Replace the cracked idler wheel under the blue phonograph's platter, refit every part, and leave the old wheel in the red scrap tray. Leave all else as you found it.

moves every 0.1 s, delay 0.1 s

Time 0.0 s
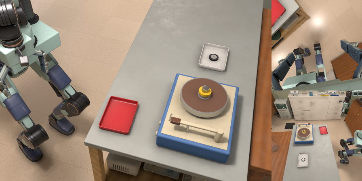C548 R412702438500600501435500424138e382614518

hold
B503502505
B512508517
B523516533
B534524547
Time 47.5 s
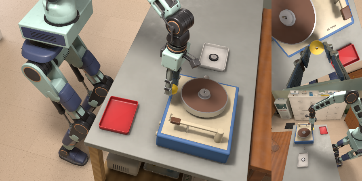C548 R534722452500600500448500415044e478607503

R466538501
R474542501
R484545501
R492543500
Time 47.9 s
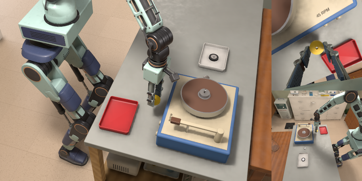C548 R520739453500600500448500415044e475607499

R498535500
R500525500
R500516500
R500510500
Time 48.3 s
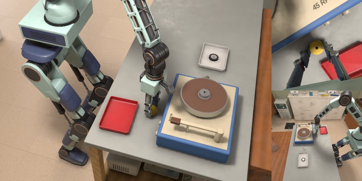C548 R519753453499600500448500415044e480615494

R500505500
hold
hold
R500501500500500500516
R500500500
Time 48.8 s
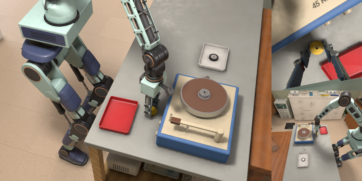C548 R519755453500600500448500415044e481616493

hold
R500497500
R500488500500500500494
R500478500
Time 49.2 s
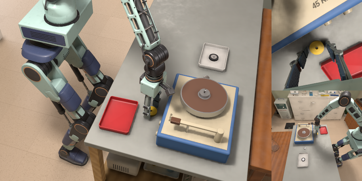C548 R519755453500600500448500415060e481616493

R501465500
R503456500
R515456500
R527461500
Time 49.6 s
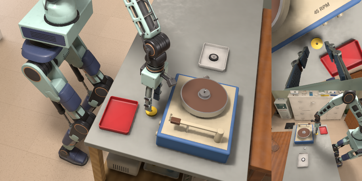C548 R520740453500600500448500415054e476608498

R537467499
R540470499
R542473499
R543475499
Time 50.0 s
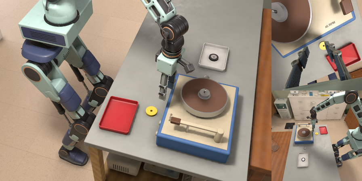C548 R534725452500600500448500415054e478608502

R544477499
R546480499
R546487499
R543495499
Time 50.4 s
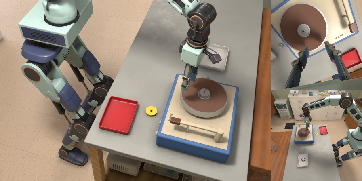C548 R551715452499600500448500415054e487616502

R530507499
R517515499
R507511499
hold
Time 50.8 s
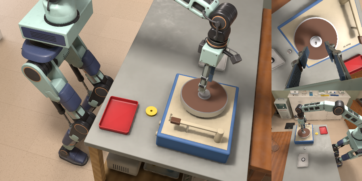C548 R567716451499600500448500415054e496630499

hold
hold
hold
R501511499
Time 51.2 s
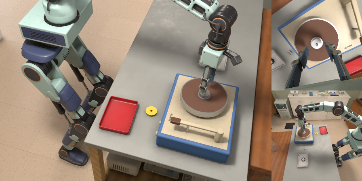C548 R568717451500600500448500415054e496631499

R501521499
R500524500
R500520500
R500511500
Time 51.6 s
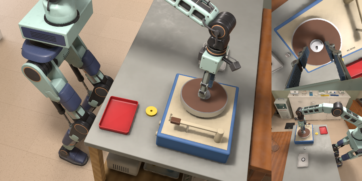C548 R568723451499600500447500415054e497633499

R500504500
hold
R500499500500500500474
hold
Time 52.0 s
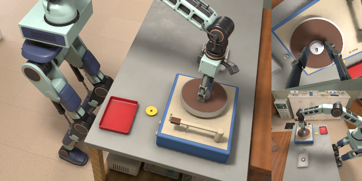C548 R568727451500600500448500415054e497634498

hold
hold
hold
hold
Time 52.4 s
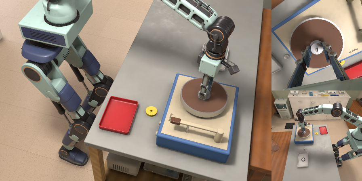C548 R568727451500600500448500415036e497634498

hold
hold
R500491500
R500481500
R500471500
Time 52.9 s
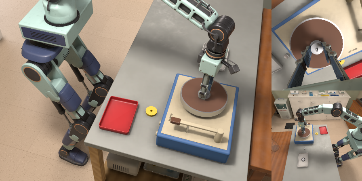C548 R568725451499600500448500415036e497634499

R499468500
R499468500
R497469502
R488470509
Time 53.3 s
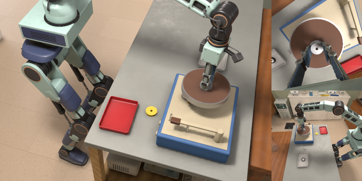C548 R567712451500600500448500415036e495630499

R477474517
R467485525
R461498529
R459508530
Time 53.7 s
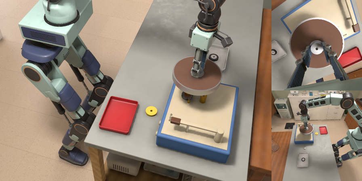C548 R559704458500600500448500415036e487614506

R460513530
R460517529
R461519529501501501500
R462521528
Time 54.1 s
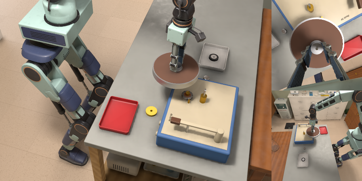C548 R539711473500600499448499415036e475599514

R463522528
R464523528
R465525527
R470530521
